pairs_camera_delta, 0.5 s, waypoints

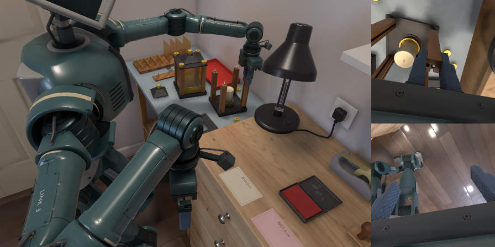R -9 160 604, 0 75 66, 13 66 -74, 110. L 258 -183 1185, 1 75 66, 29 63 -72, 19. Base. Camera 1597, 0 -75 -67

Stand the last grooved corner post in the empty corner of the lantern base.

R: position x=+0 y=-1 z=+0 | L: position x=+0 y=+9 z=+12 rotation rx=-0.7 ry=-0.5 rz=-0.2 grip=-10 | base forward=+0 left=+0 turn_left=+0.0
